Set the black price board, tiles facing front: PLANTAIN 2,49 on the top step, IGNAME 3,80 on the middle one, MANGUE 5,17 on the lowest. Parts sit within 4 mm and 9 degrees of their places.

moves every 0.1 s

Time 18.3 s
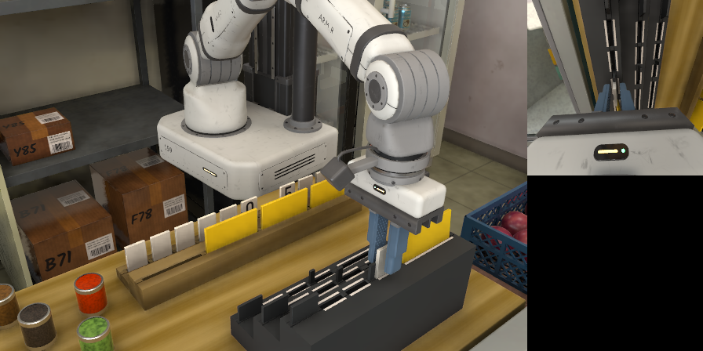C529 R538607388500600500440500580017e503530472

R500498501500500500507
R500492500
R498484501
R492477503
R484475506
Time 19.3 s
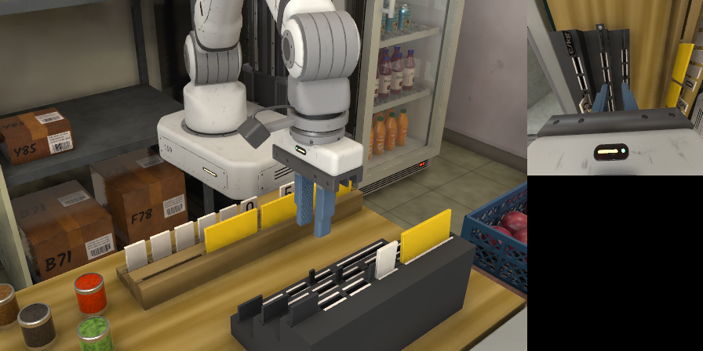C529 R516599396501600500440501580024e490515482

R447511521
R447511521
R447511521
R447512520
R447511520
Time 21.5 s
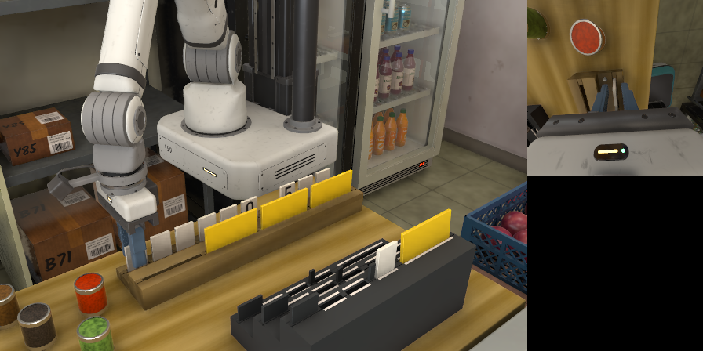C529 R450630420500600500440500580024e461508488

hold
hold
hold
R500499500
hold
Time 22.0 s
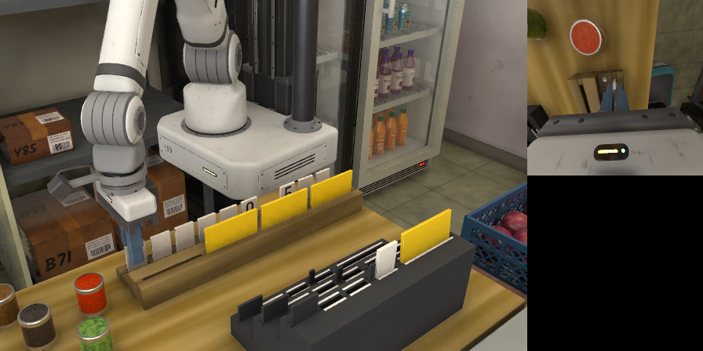C529 R450630420500600500440500580004e461508487

hold
hold
R500496500
R500489500
R500479500
R501469500
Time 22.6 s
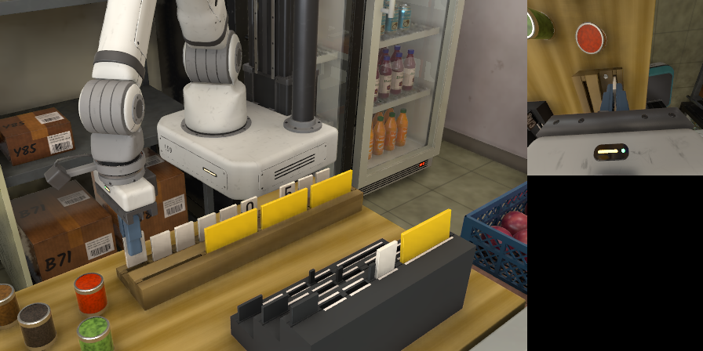C529 R450626420500600500440500580004e461507490

R504459498
R509451496
R516449491
R525452487
R534460482
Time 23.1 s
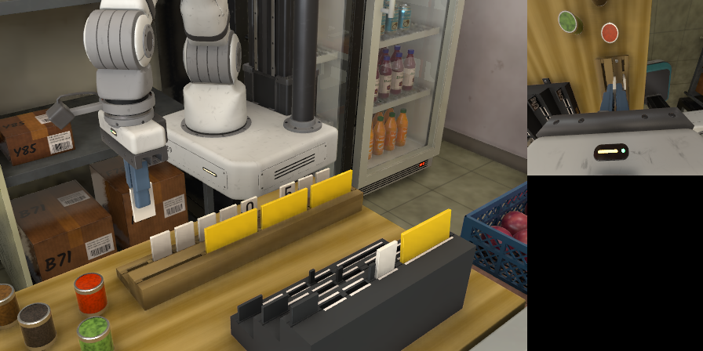C529 R457603417500600500440500580004e466501499

R542470478
R547480475
R549489473
R550494473
R551495473
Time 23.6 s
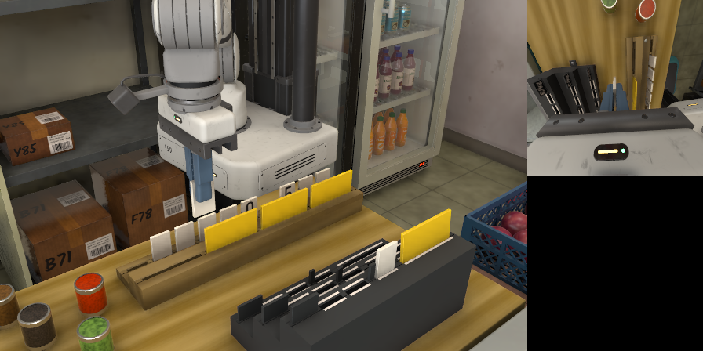C529 R483592404500600500440500580004e474504493

R551494473
R551494473
R551495473
R551495473
R551496473
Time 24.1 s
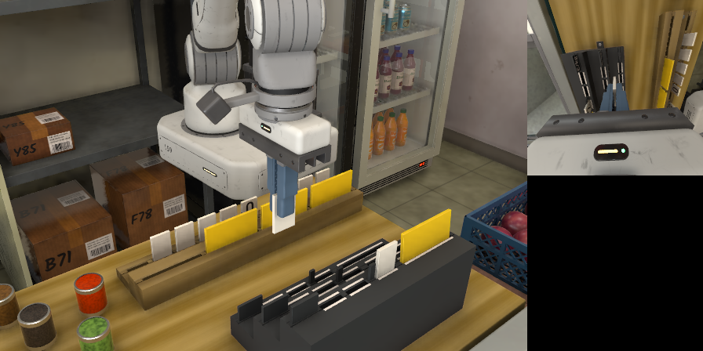C529 R509589390500600500440500580004e486515481

R550498473
R546503475
R538508479
R526513486
R513516493
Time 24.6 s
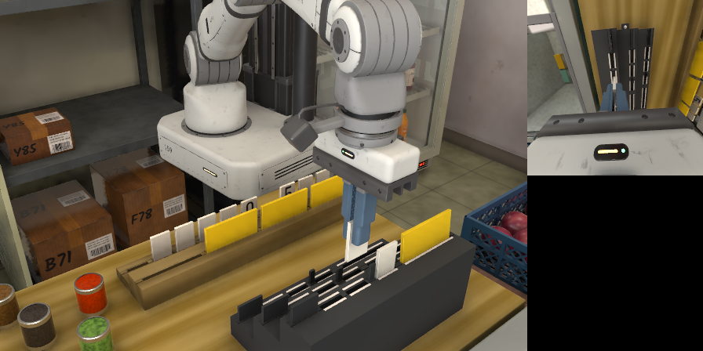C529 R527592381500600500440500580004e497532469

R504513498
R500506500
hold
hold
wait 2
R500507501
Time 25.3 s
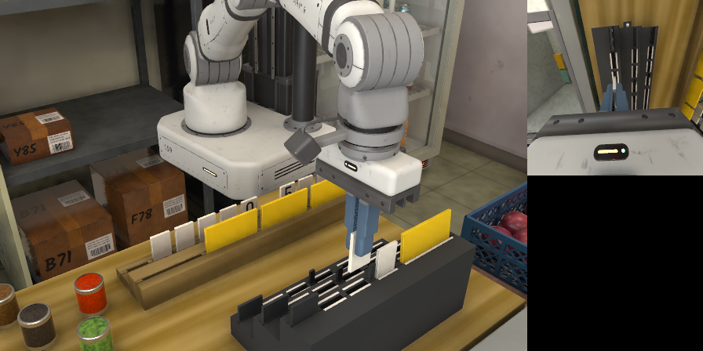C529 R528595380500600500440500580004e498533468

R500515501
R500519501
R500518500
R500515500
R500513500
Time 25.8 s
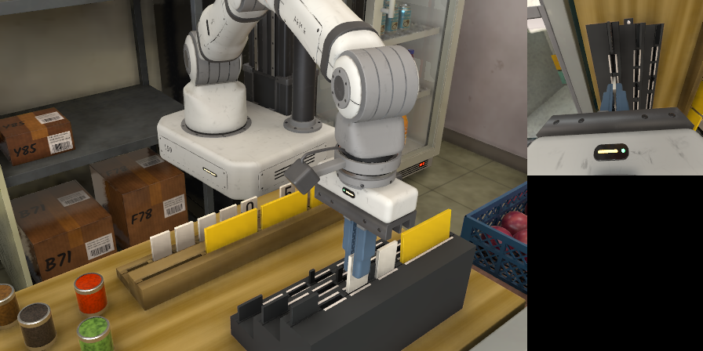C529 R528604380500600500440500580004e498534468

R500510500
R500507500
R500504500
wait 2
R500501500500500500513
hold
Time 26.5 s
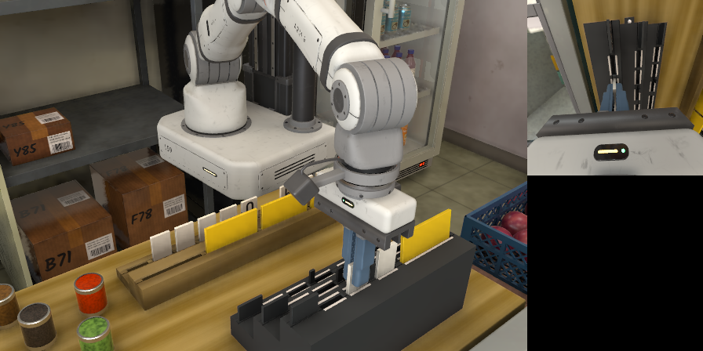C529 R528607380500600500440500580004e498534467

hold
hold
hold
hold
R500495500500500500507
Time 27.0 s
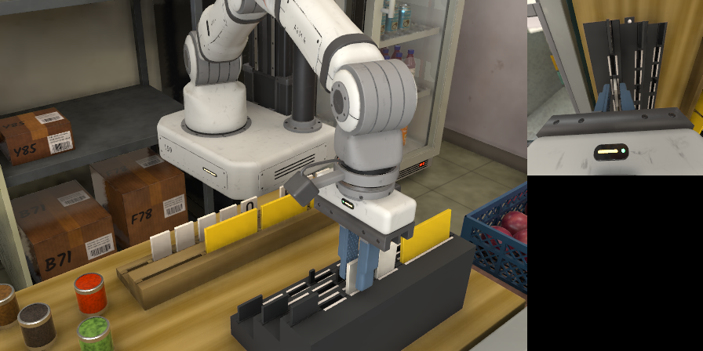C529 R528607380500600500440500580017e498534467

R500487500
R499479505
R499475512
R498479524
R497488538
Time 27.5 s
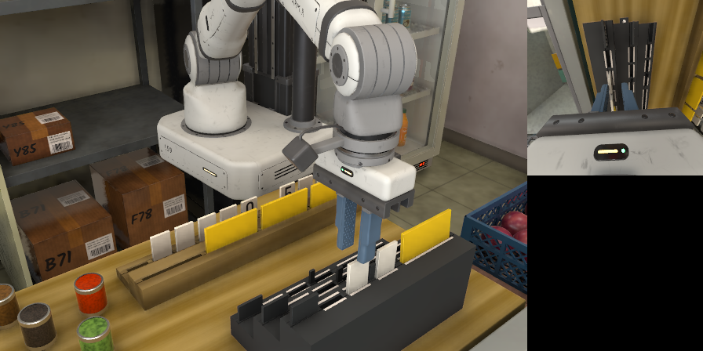C529 R528598385500600500440500580024e497527472

R496498549
R495505555
R495509557
R495511557
R495511557
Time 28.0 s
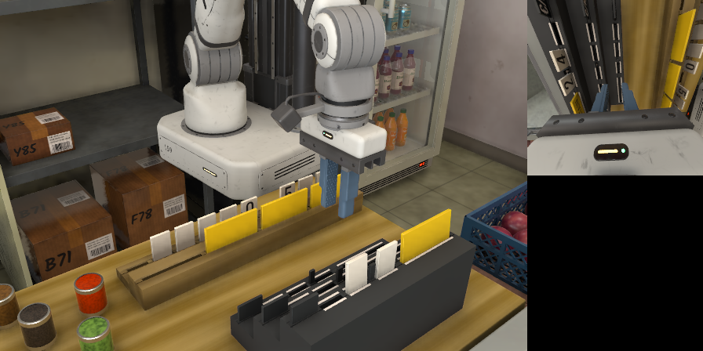C529 R525600412500600499440501580024e493507492

R495512556
R494512556
R494511556
R495511557
R495511557
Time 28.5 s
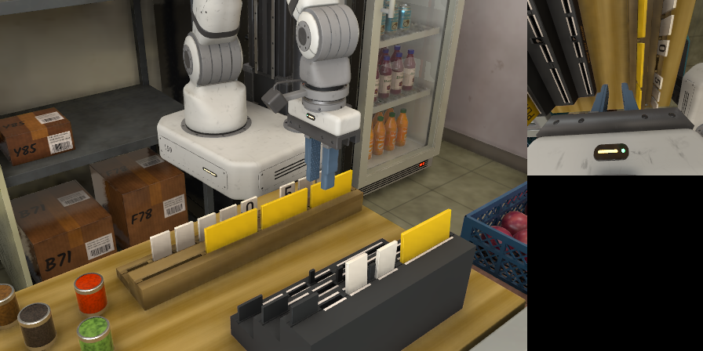C529 R522607440500600499440501580024e488497510

R495513556
R495515555
R496521551
R496528546
R497533534
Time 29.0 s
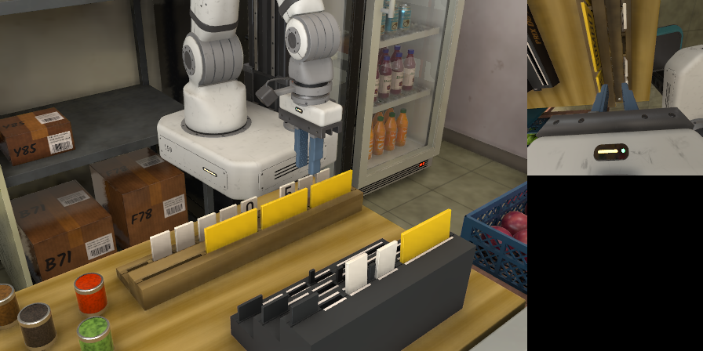C529 R519615465500600499440501580024e485492523

R498534520
R499530508
R500523502
R500514501
hold
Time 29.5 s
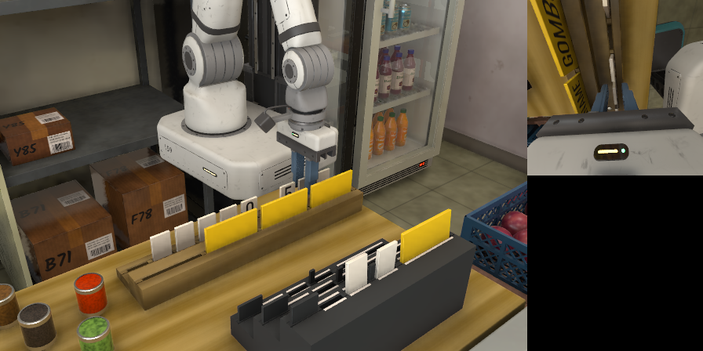C529 R518630472500600500440500580024e490495517

hold
hold
hold
hold
R500500500500500500476
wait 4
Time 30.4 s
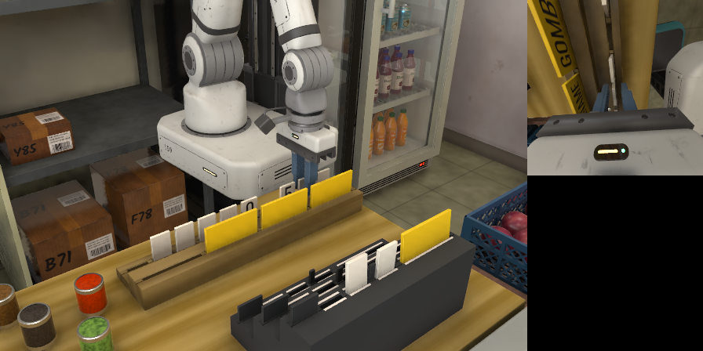C529 R518630473500600500440500580021e490495517

hold
hold
hold
hold
hold
R500496500
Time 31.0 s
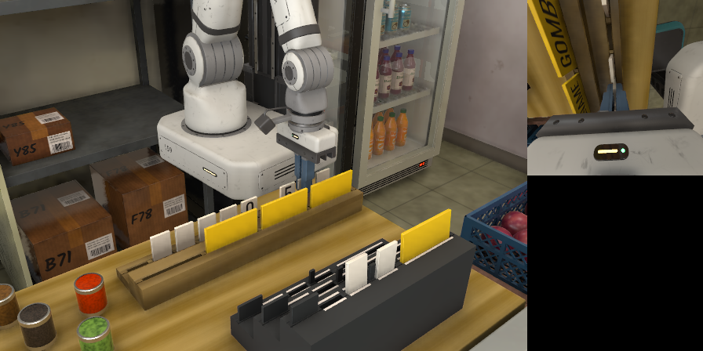C529 R518630473500600500440500580004e490495517

R500490500
R500480499
R500470499
R500459496
R500451491
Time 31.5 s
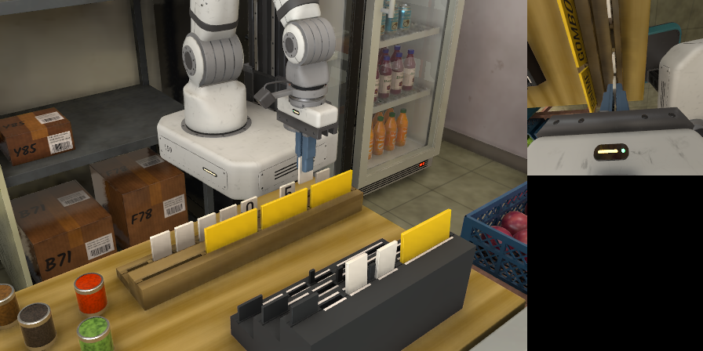C529 R518618472500600500440500580004e485491525

R500449482
R500452472
R500461462
R500471454
R500481448
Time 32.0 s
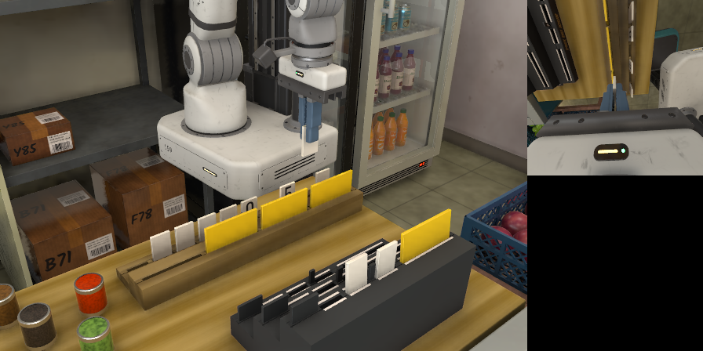C529 R519595454500600500440500580004e481491527

R500488444
R500493443
R500495442
R500496442
R500496443
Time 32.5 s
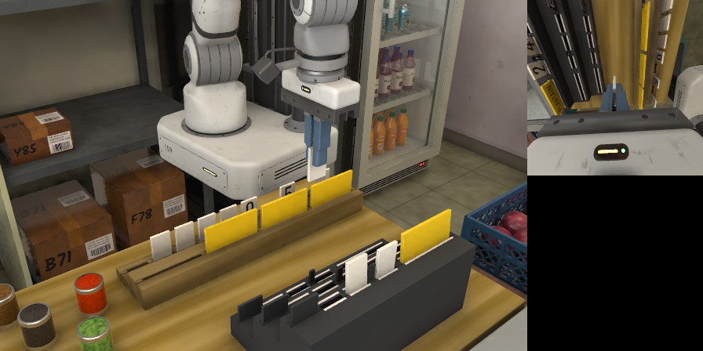C529 R519592428500600500440500580004e487498507

R500495443
R501495443
R500495443
R500496443
R500496443
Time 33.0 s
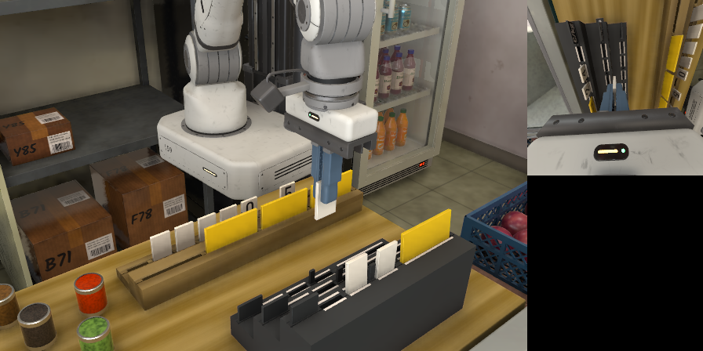C529 R520589396500600501440500580004e491512485

R501498443
R501503448
R500509457
R500513471
R501515486
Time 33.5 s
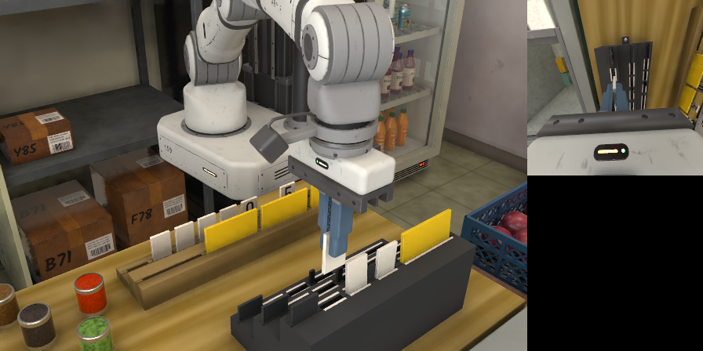C529 R520592376500600500440500580004e495536465

R501512496
R500506500
hold
hold
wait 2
R500507500
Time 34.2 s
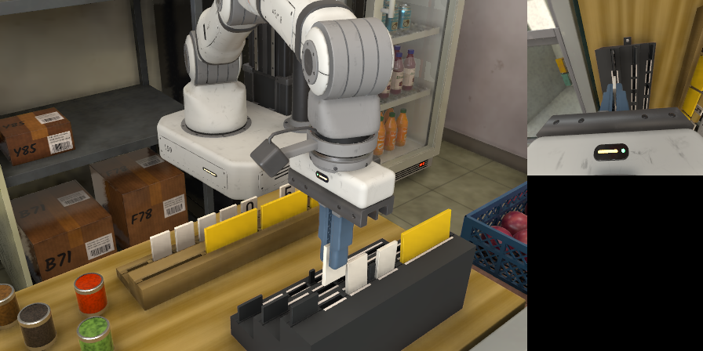C529 R521595374500600500440500580004e495538464

R499515499
R499519499
R499518500
R500515501
R500513501
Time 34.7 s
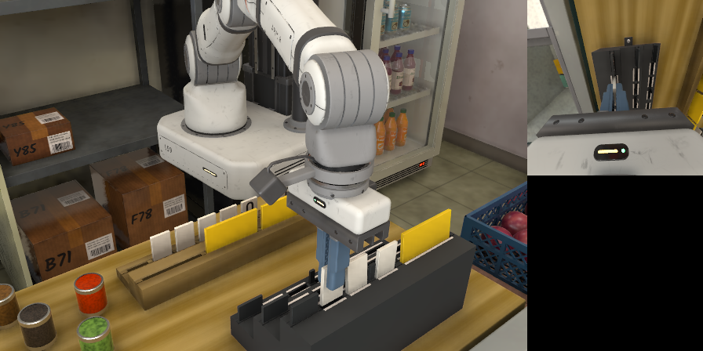C529 R520603374500600500440500580004e495538463

R500510500
R500508500
R500504500
hold
hold
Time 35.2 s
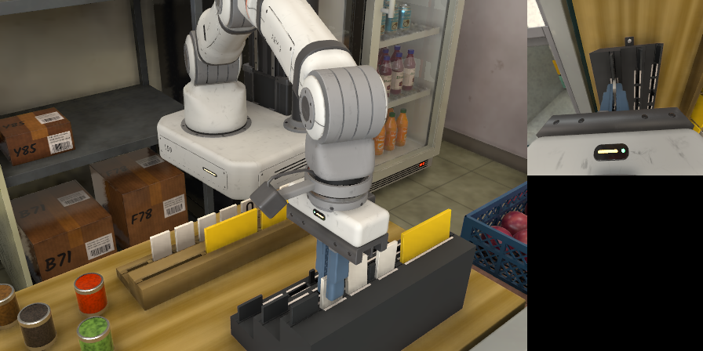C529 R520607374500600500440500580004e495539463

R500501500500500500513
hold
hold
hold
R500494500500500500507
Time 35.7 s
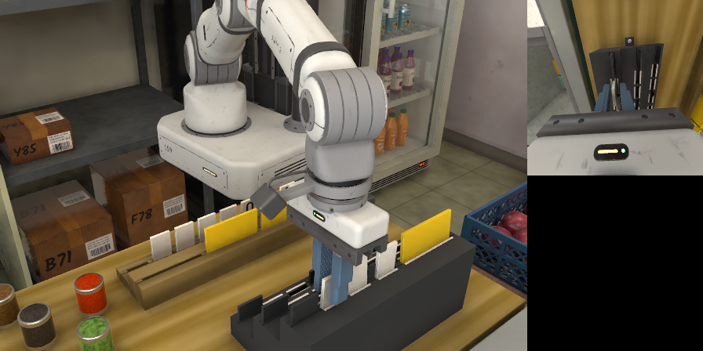C529 R520607374500600500440500580021e495539463

R500486500
R501479505
R502475514
R504478527
R505487542
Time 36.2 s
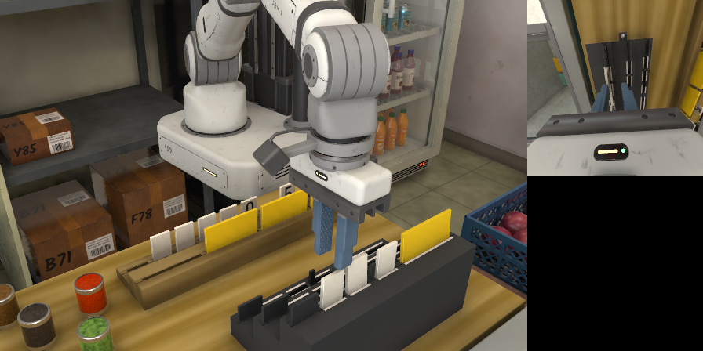C529 R521597382500600500440500580024e494531468

R506498553
R506506558
R507510559
R507511559
R507510559
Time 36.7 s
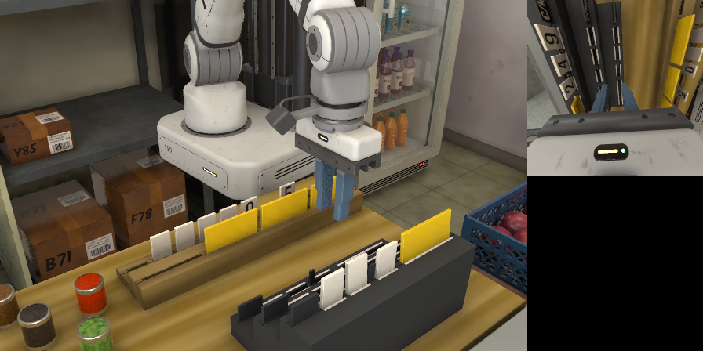C529 R524600408500600499440501580024e493509489

R507511559
R507511559
R507511559
R507511559
R507512559
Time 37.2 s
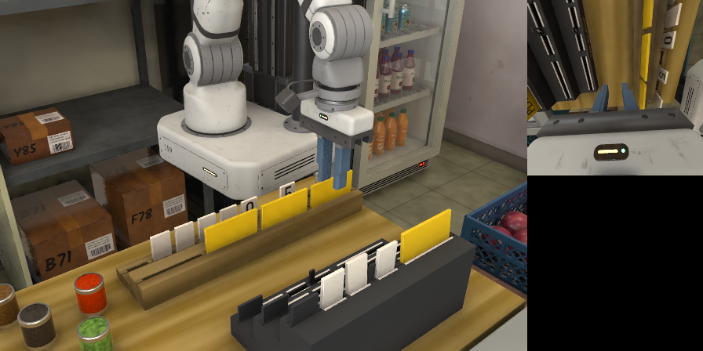C529 R527606438500600499440501580024e491498508

R507516556
R507521553
R506527543
R503531528
R501530513
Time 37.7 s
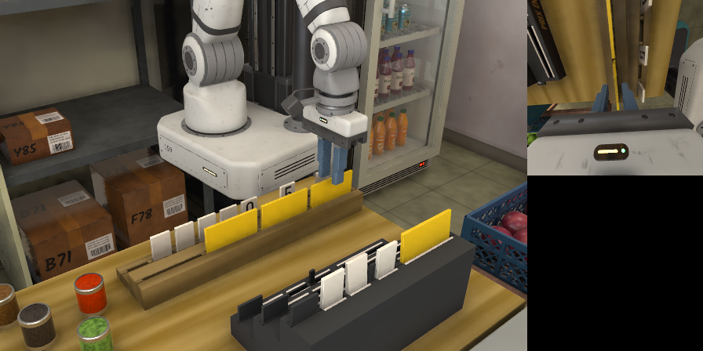C529 R529618461500600499440500580024e492495517

R501524504
R500514501
R500506500
hold
hold
hold
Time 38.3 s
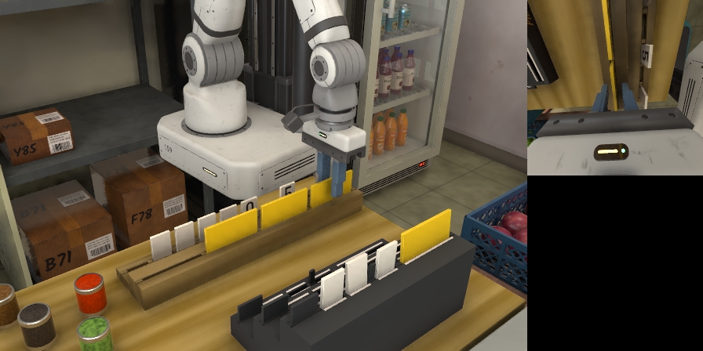C529 R529625462500600500440500580024e494497513

hold
R500500500500500500476
hold
hold
hold
hold
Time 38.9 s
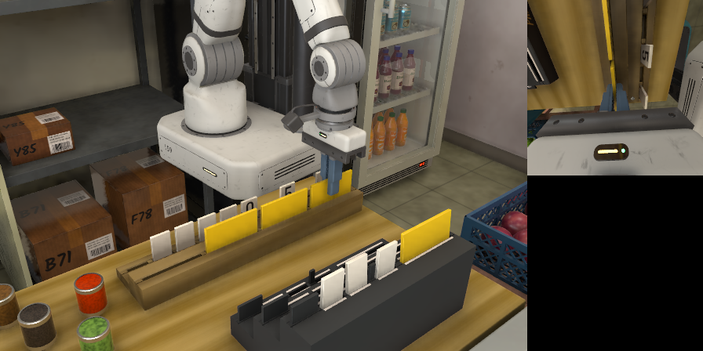C529 R529625462500600500440500580004e494497513

hold
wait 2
R500496500
R500490500
R500481499
R500472499
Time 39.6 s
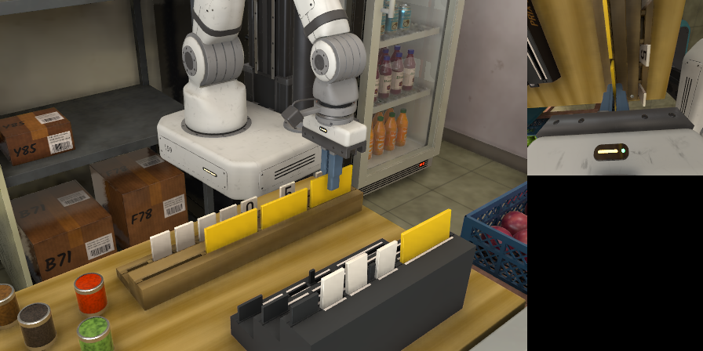C529 R529621462500600500440500580004e493496516

R502465494
R505459485
R508461473
R511467463
R514478456
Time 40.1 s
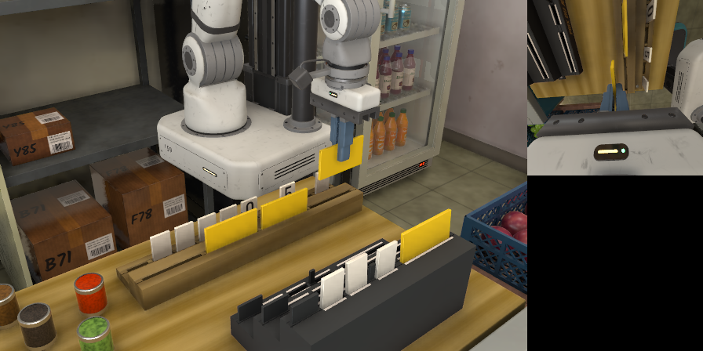C529 R532603453500600500440500580004e490494518

R516486451
R516493449
R516496448
R516499448
R516501449
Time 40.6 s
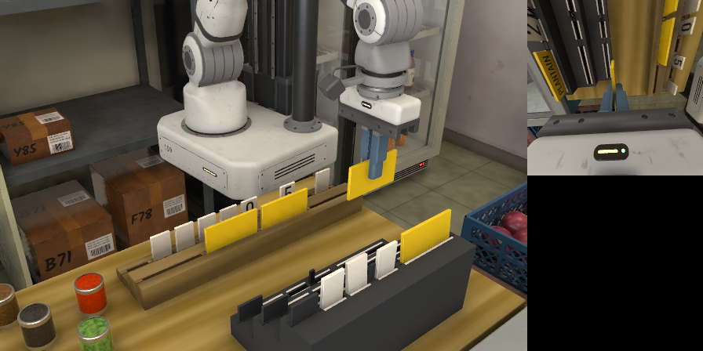C529 R541598427500600500440500580004e498504501

R515506455
R512511464
R507515476
R503515488
R501512496
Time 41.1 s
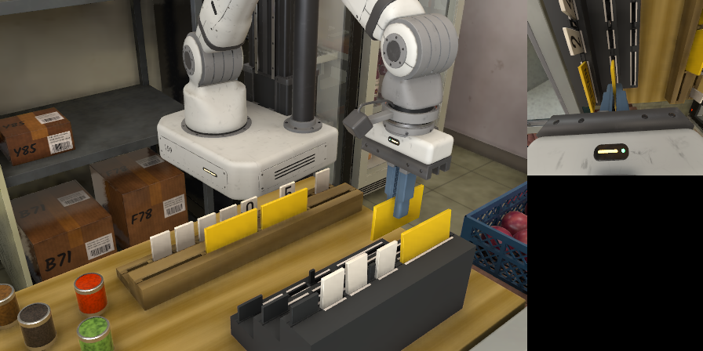C529 R546603411500600500440500580004e504515488

hold
hold
hold
hold
hold
R500507500
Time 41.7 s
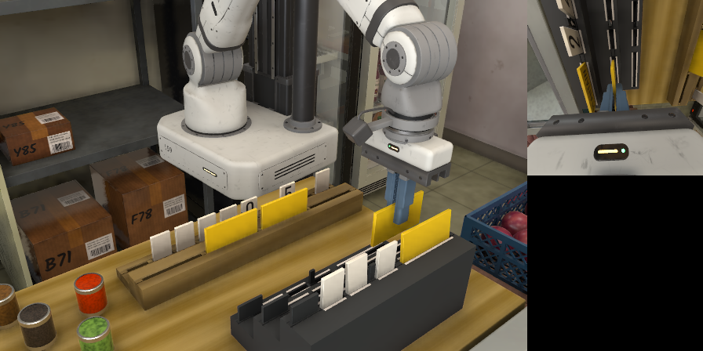C529 R547605411500600500440500580004e504515487

R500515500
R499519500
R499518501
R499515501
R500513500
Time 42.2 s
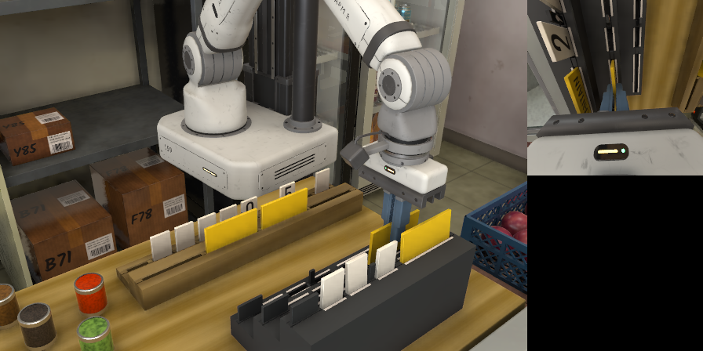C529 R546614411500600500440500580004e505517485

R501510500
R500507500
R500504500
hold
hold
R500500500500500500513
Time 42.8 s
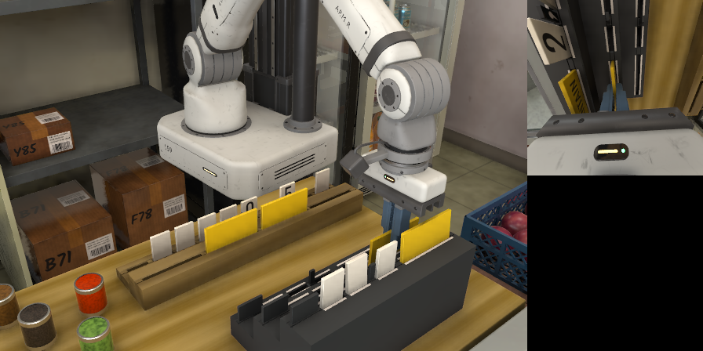C529 R546617411500600500440500580004e506518484

hold
hold
hold
R500499501500500500507
R500492501
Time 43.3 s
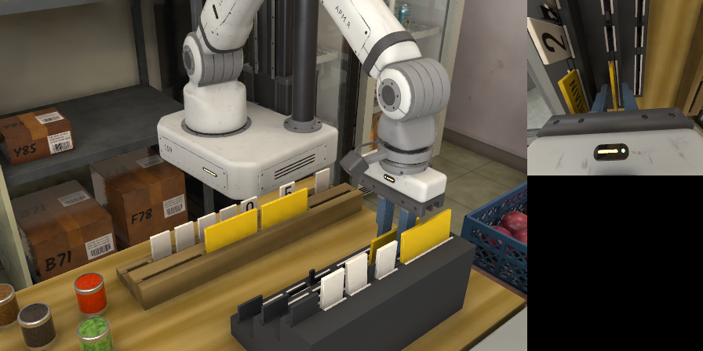C529 R546616411500600500440500580024e506518484

R499484501
R492476502
R483474504
R469480509
R457489513
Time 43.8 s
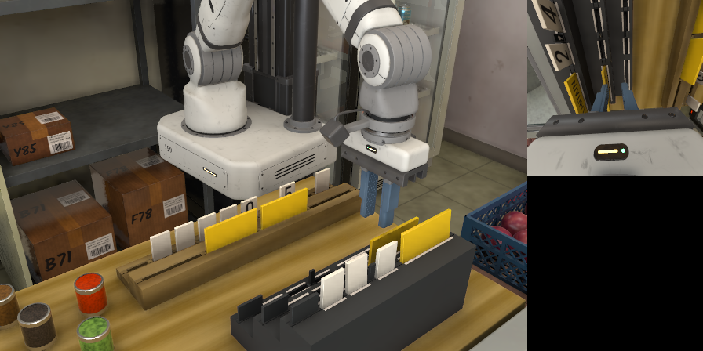C529 R538606414500600500440500580024e501512489

R448497516
R446502516
R445506516
R445507516
R445506517
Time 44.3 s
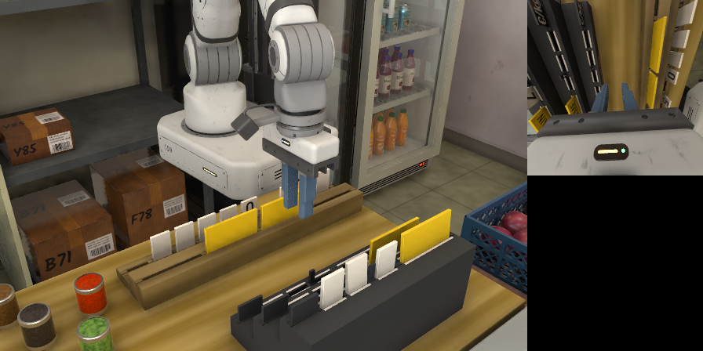C529 R510608421501600500440501580024e487503497

R446505517
R446506517
R446507516
R446509516
R447513516
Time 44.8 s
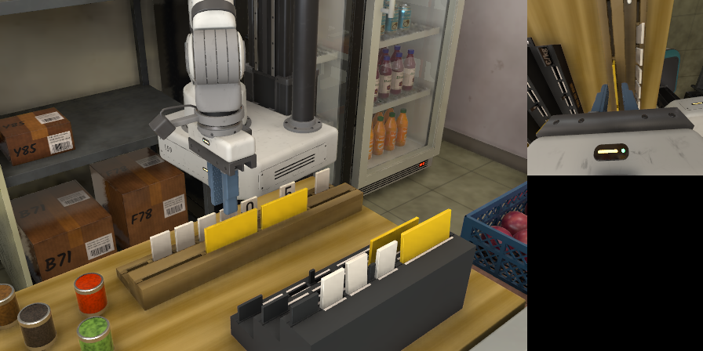C529 R482612429501600500440501580024e476498503

R452521515
R460528512
R474532508
R487531504
R495525501
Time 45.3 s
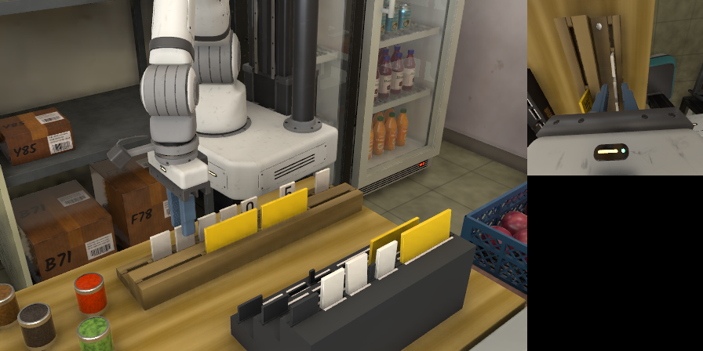C529 R468626433501600500440500580024e469500499

R499519501
R500510501
R501503500
hold
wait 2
R500500500500500500476
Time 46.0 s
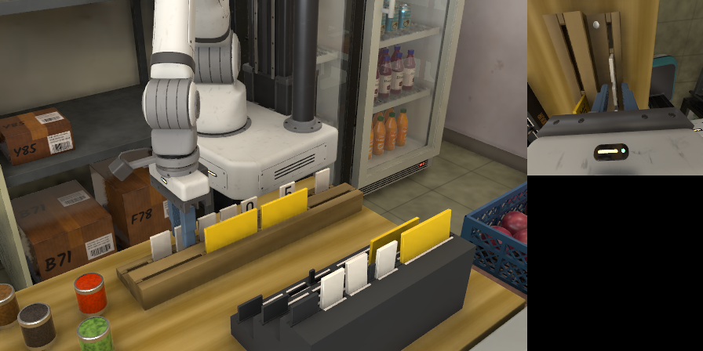C529 R468630433500600500440500580024e469502496

hold
hold
hold
hold
hold
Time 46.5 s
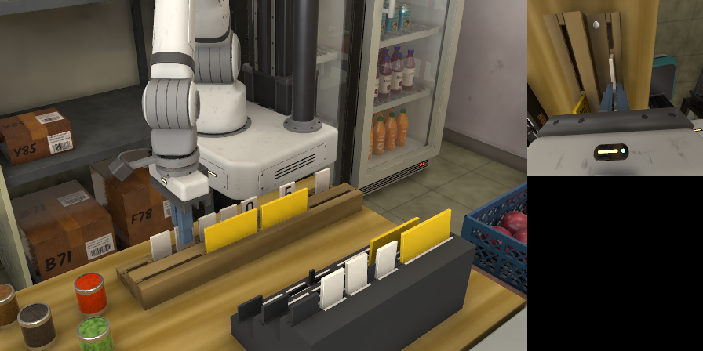C529 R468630433500600500440500580004e469502495

hold
hold
R500496500
R500489500
R500478500
R501467499
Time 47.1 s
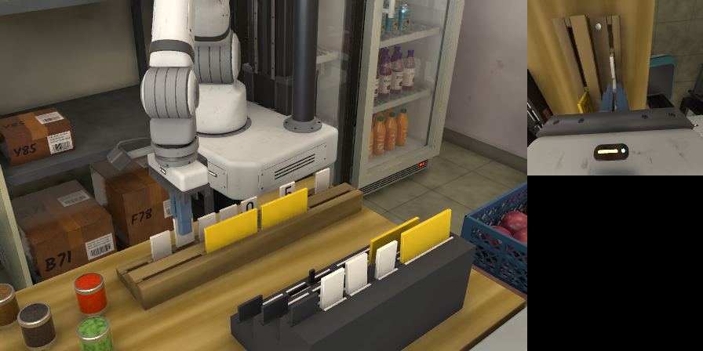C529 R468624433500600500440500580004e469501498

R506458497
R514452492
R525453486
R535461480
R543473475
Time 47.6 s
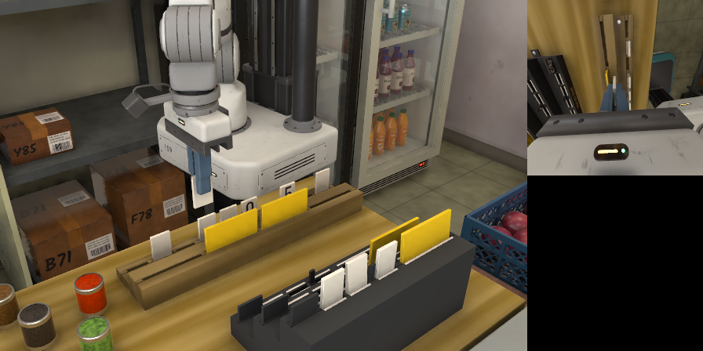C529 R479603427500600500440500580004e473496507

R548484472
R550492471
R551495471
R552497471
R552497470
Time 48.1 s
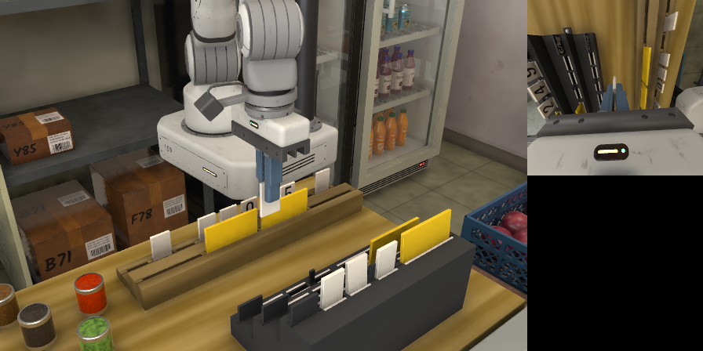C529 R505599413500600500440500580004e483502497

R551498470
R551500471
R547505474
R540510478
R527515484
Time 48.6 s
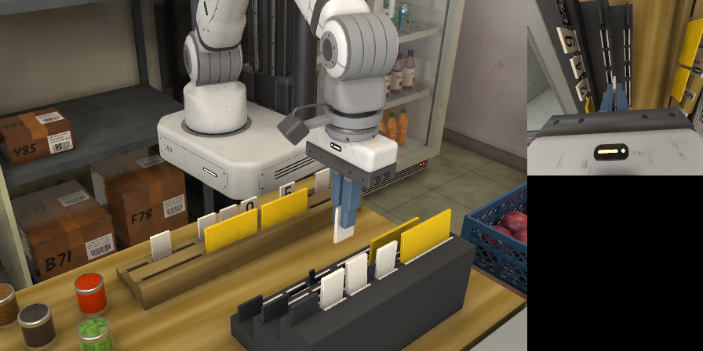C529 R528601400500600500440500580004e495514484

R514517492
R504513497
R500506500
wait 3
R500500500
hold
hold
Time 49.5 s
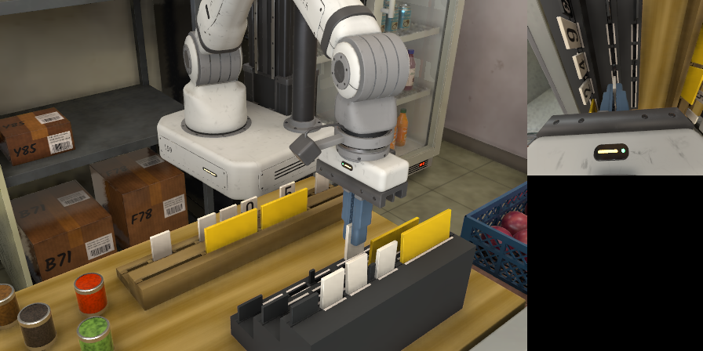C529 R530605399500600500440500580004e497518481

R500507500
R500515500
R500519500
R500518500
R500515500
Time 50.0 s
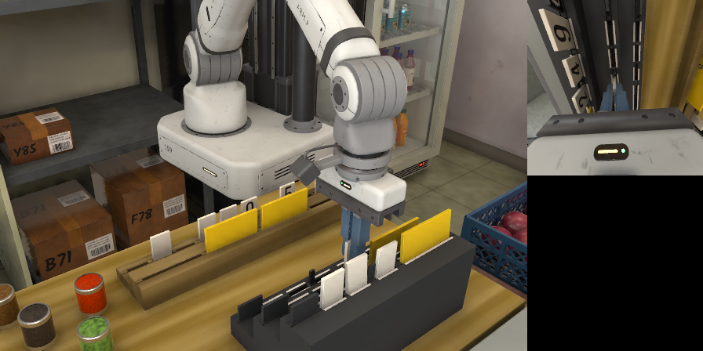C529 R530613399500600500440500580004e498520479

R500513500
R500510500
R500508501
hold
R500501500
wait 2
